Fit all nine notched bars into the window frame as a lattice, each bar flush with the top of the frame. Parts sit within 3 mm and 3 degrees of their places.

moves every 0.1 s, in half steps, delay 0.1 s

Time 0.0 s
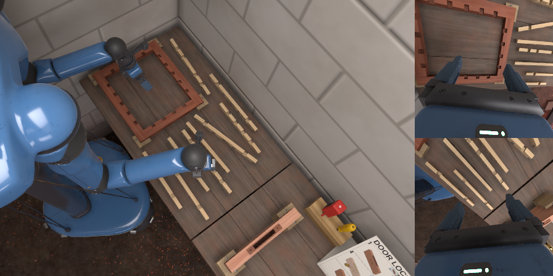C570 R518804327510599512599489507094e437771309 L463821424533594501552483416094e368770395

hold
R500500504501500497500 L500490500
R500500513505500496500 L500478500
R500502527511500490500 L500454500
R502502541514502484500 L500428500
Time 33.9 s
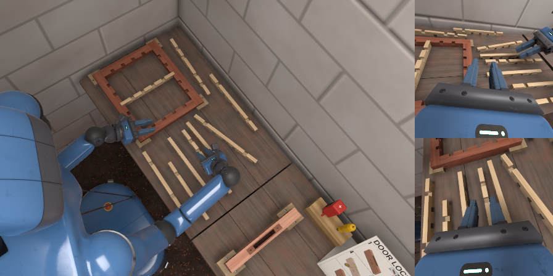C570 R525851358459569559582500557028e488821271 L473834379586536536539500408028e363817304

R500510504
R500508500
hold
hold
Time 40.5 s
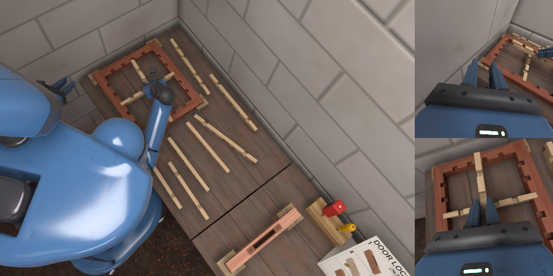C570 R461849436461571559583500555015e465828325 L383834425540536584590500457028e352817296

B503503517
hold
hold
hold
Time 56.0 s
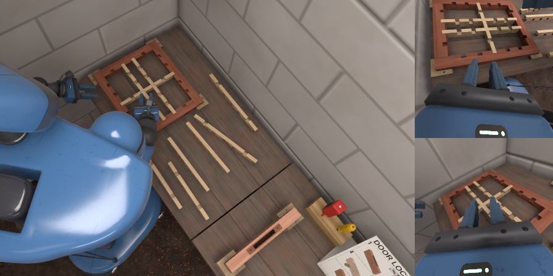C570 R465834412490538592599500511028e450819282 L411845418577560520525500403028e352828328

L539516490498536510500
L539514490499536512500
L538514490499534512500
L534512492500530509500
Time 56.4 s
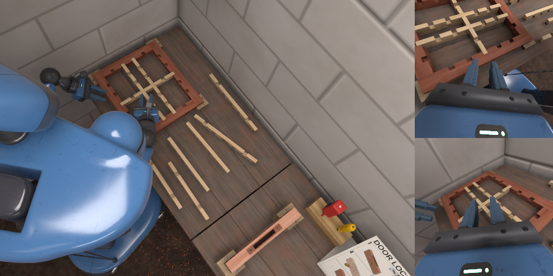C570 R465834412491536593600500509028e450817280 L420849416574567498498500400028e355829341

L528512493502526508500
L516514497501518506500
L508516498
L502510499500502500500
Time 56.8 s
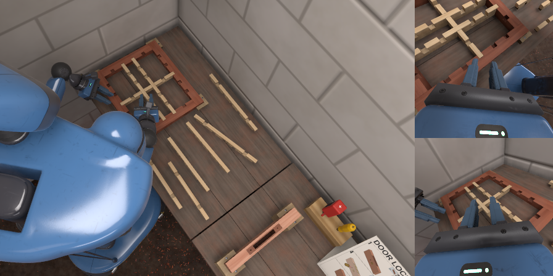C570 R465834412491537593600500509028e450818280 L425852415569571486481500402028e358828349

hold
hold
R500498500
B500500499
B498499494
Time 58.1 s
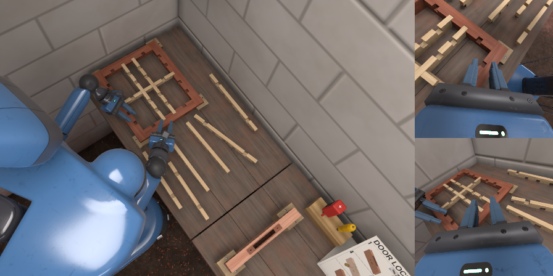C570 R490834379514537592599500485028e443818258 L452853392564571469457500410028e369828346

B471490424
B471490423
B471491425
B472491429
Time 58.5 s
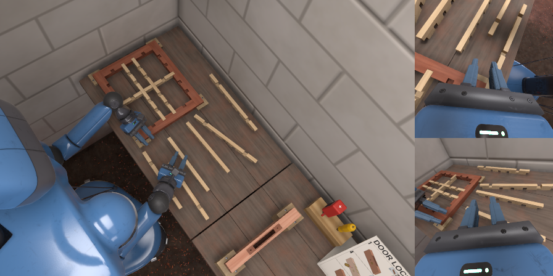C570 R505834344535537586593500462028e432818237 L471853365555571455437500422028e380828339

B474492435
B477492441
L500500500 B481493449
B485494459
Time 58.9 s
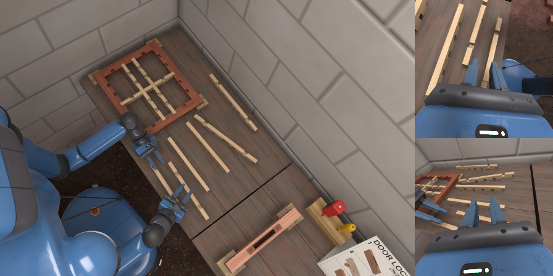C570 R510833312551536578583500445028e417818221 L481853339545571446423500436028e387828332

B489496469
B493498481
B497499492
hold
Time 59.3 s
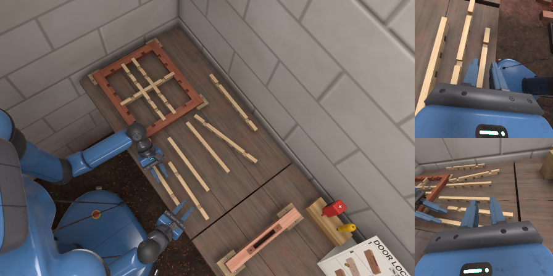C570 R511834299558536573579500438028e409818214 L485853328541571442418500442028e391828328

hold
hold
hold
hold
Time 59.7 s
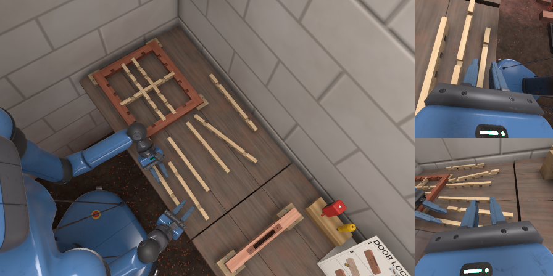C570 R511834299558537573579500438028e409818214 L485853329541571442418500442028e391828328

hold
hold
hold
hold
hold
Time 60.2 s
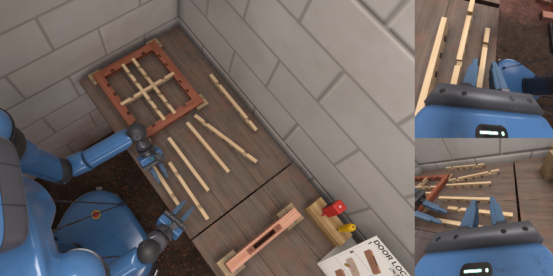C570 R511834299558537573579500438028e409818214 L485853329541571442418500442028e391828328

hold
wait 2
L500512500
L502526499
L502534499
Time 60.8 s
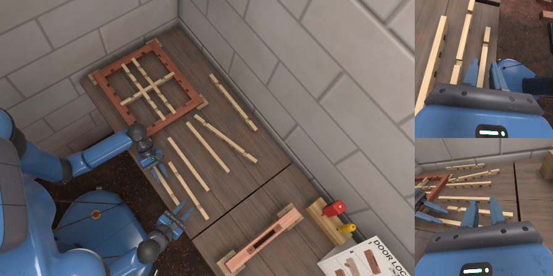C570 R511834299558537573579500438028e409818214 L485855329541571442418500442028e391828328

L502538499
L500532500
L500526500
L498518501
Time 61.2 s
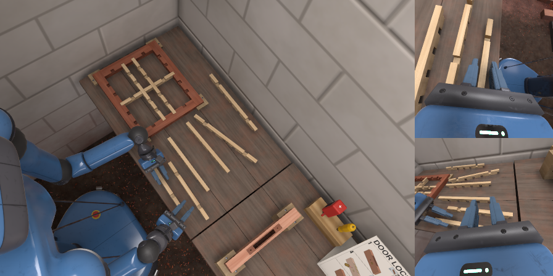C570 R511834299558537573579500438028e409818214 L485862328541571442418500442028e390828327

L500510500
L500504500
hold
L500500500500502500472
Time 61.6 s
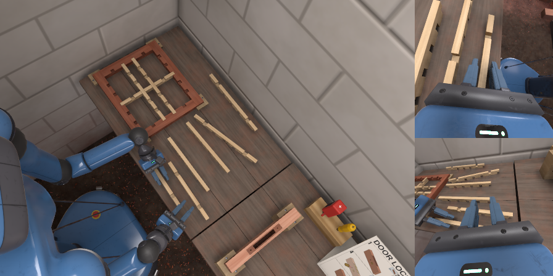C570 R511834299558537573579500438028e409818214 L485864328541571442418500442028e390828327

hold
hold
hold
hold
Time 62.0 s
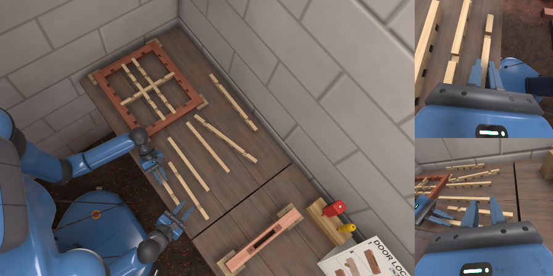C570 R511834299558537573579500438028e409818214 L485865328540571442418500443015e390828327

hold
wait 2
L500484500
L499468503
L498442505500498500500
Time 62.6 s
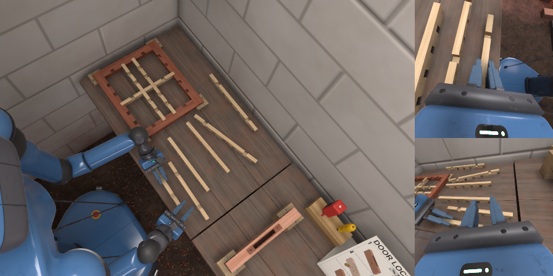C570 R511834299558537573579500438028e409818214 L485862328540571442418500443015e390828327

L496424515500494500500
L492440546500482500500
L485466579500470500500
L481488594500464500500
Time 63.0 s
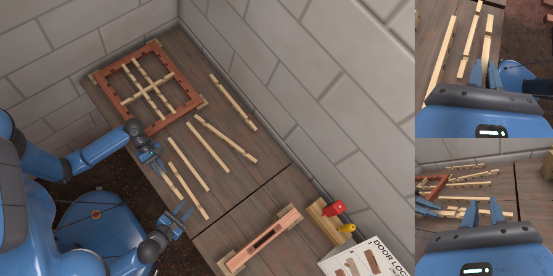C570 R511834299558536573579500438028e409818214 L484850336546571446424500435015e390828328

L480498596500462500500
L479500597500462500500
L479500599500462500500
L479502599500462500500
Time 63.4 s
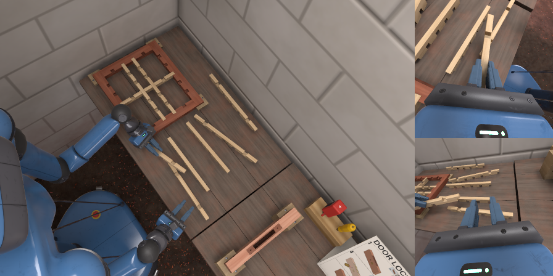C570 R511834299558537573579500438028e409818214 L479848357559570461445500416015e387828328

L479502599503460501500
L479500599503460501500
L479500599500462500500
L478500600500462500500
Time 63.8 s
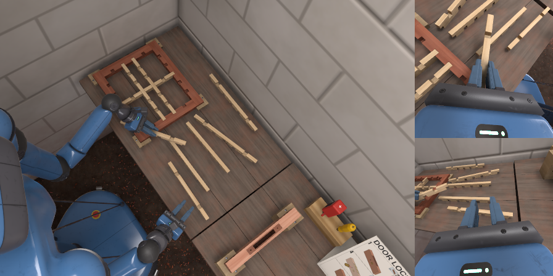C570 R511834299558536573579500438028e409818214 L475848379568571480472500404015e387828330

L475500599501462502500
L477500598500462500500
L477500598502462499500
L475500599503462501500
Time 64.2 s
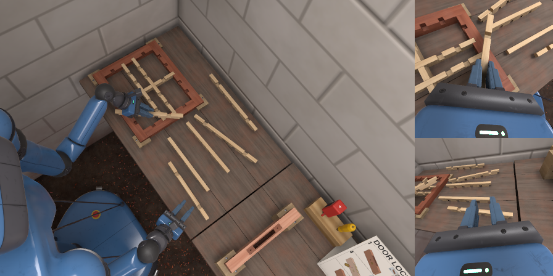C570 R511834299558537573579500438028e409818214 L469849401571570500500499400015e388828334

L476500601501462502500
L475500599500462500500
L473500600500462500500
L473500600500462500500
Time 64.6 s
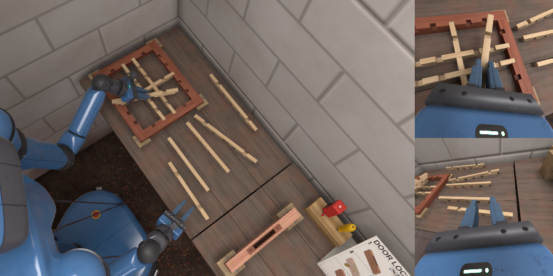C570 R511834299558537573579500438028e409818214 L464849423568571520528500404015e390826341

L474500597500462500500
L475500590503464501500
L479504579503468501500
L486520554500478500500
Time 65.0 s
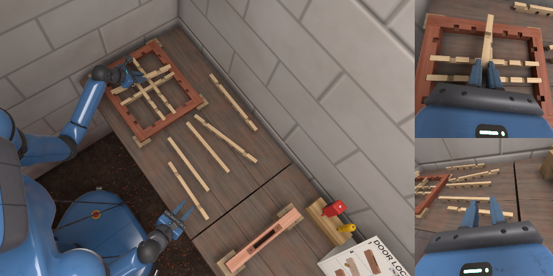C570 R511834299558537573579500438028e409818214 L458849444560571538553500415015e392824349

L492536529500488500500
L496534511
L498522501
L499510498
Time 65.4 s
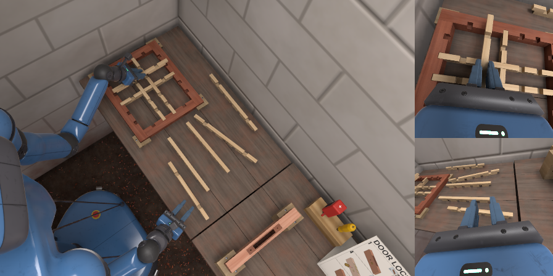C570 R511834299558537573579500438028e409818214 L457855450557571542560500420015e393823351

hold
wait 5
L500500500
L501504497
L501508497500498500500
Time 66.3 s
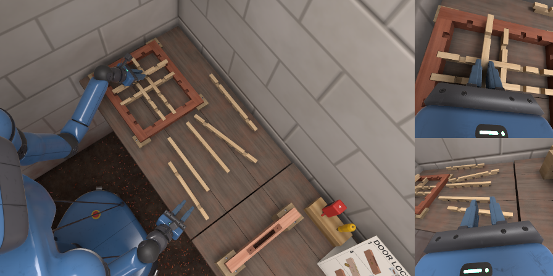C570 R511834299558537573579500438028e409818214 L456856450557571542560500420015e393823351

L501510497
L500508500
L500510500
L500510500
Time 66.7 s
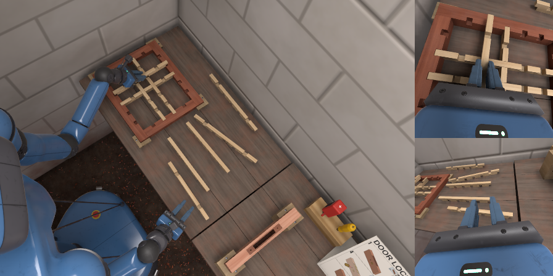C570 R511834299558537573579500438028e409818214 L457858449556571543561500421015e393823351

L499510498
L500508500
L500508500
L500508500
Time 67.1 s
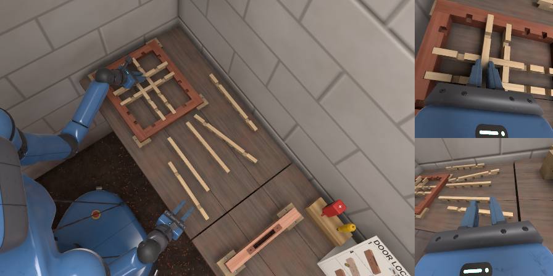C570 R511834299558537573579500438028e409818214 L457861449556571543561500420015e393823350

L499510498
L499514498
L500516500
L501510502
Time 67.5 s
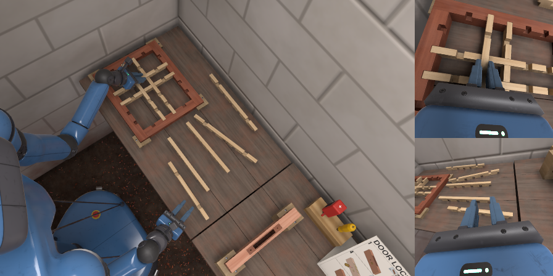C570 R511834299558536573579500438028e409818214 L456863449557570543560500420015e392824350

hold
hold
hold
L500500500500500500513
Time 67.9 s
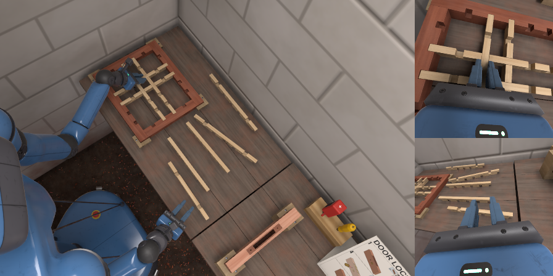C570 R511834299558536573579500438028e409818214 L457864449556571543560500420015e393823350

hold
hold
hold
hold
hold
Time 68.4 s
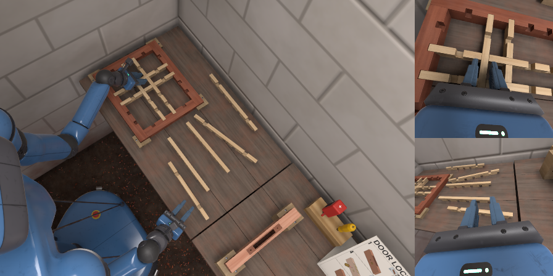C570 R511834299558537573579500438028e409818214 L457864449556571543560500420028e393823350

L500486500
L501470497
L505446488500504500500
L512434474500510500500
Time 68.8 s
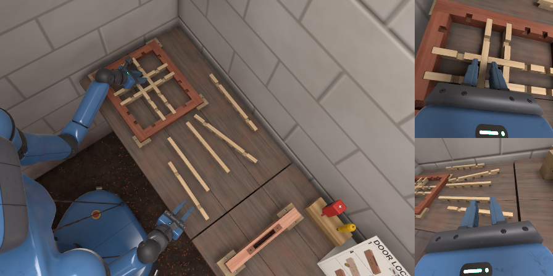C570 R511834299558537573579500438028e409818214 L457860449556571543560500420028e393824350

L527452442500520500500
L542480413500530500500
L548496398500536500500
L549500396500538500500
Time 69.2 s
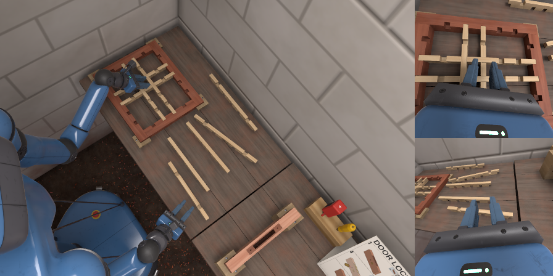C570 R511834299558536573579500438028e409818214 L463851434563571533546500411028e392825346

L549500396500538500500
L547500397498538501500
L547500397497536499500
L547500395499536498500
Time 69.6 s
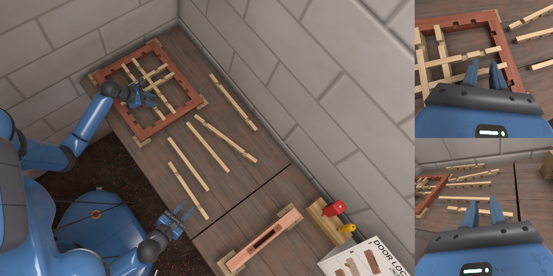C570 R511834299558537573579500438028e409818214 L474851412569571514519500402028e391827339

L545502396500538500500
L545500396500538500500
L545500396499536498500
L545500396497536499500
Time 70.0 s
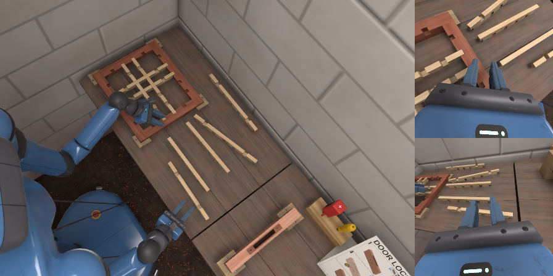C570 R511834299558537573579500438028e409818214 L484851388570571494491501400028e391827334

L544500398498538501500
L544498398500538500500
L543500397500536500500
L543500397500536500500
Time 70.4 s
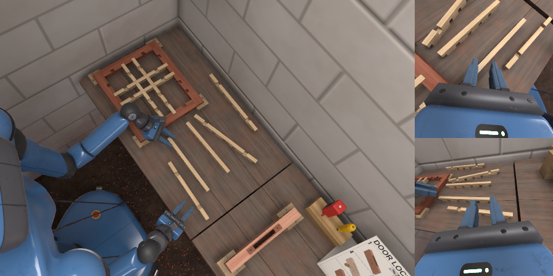C570 R511834299558537573579500438028e409818214 L494851366566571475464500407028e393827333

L541498397499536498500
L541498397497536499500
L542500399498536501500
L541498402500536500500
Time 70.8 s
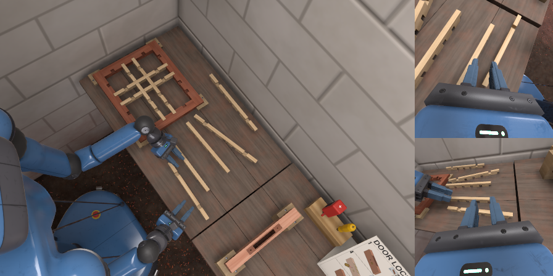C570 R511834299558537573579500438028e409818214 L503851343556571458440500420028e399826332

L537498408500534500500
L533500417500530500500
L525500432500524500500
L519500448499518498500
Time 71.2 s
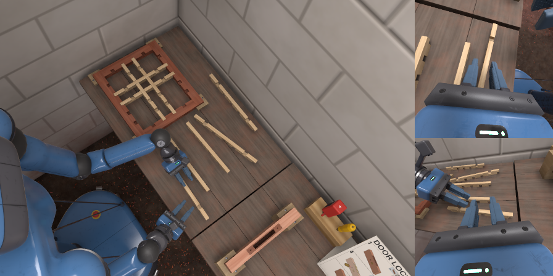C570 R511834299558537573579500438028e409818214 L511851323544571446422500437028e408824332

L513504471497512499500
L505510488
hold
hold
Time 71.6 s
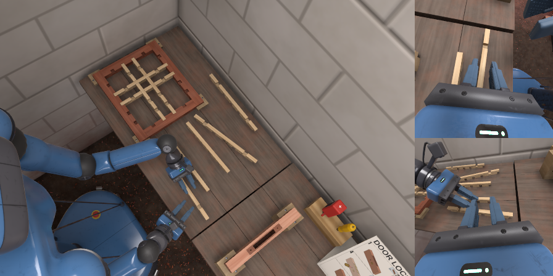C570 R511834299558537573579500438028e409818214 L513853317540571442418500443028e413822331

hold
hold
L500500500
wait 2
L500512500
L500526500
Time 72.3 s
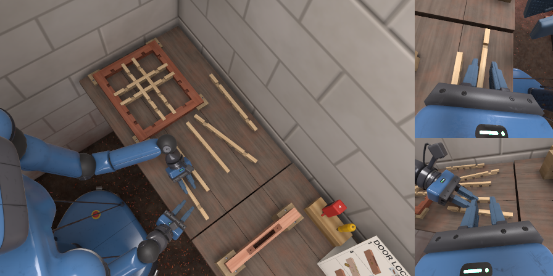C570 R511834299558537573579500438028e409818214 L513853317541570442418500443028e413822331

L498534501
L498538501
L500534500
L500526500
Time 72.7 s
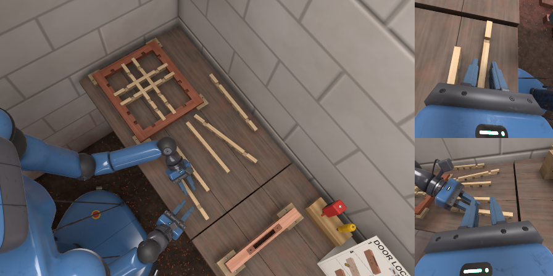C570 R511834299558537573579500438028e409818214 L513861318540570442418500443028e412823331

L500516500
L500510500
hold
hold
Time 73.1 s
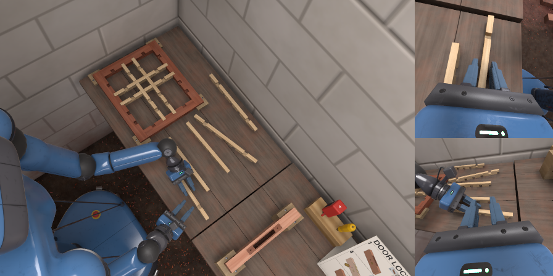C570 R511834299558537573579500438028e409818214 L513864318540570442418500443028e412823331

L500498500502500499472
hold
hold
hold
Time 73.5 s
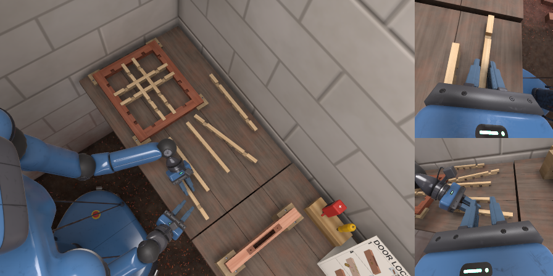C570 R511834299558536573579500438028e409818214 L513864318541571442418500443016e412823331

hold
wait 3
L498492501
L498482501
L500464500
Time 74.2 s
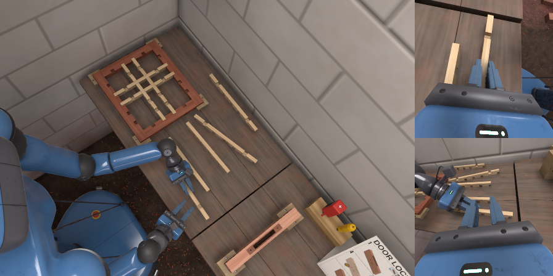C570 R511834299558537573579500438028e409818214 L513863318541571442418500443015e412823331

L500448500
L500444500
L500450500
L502464499
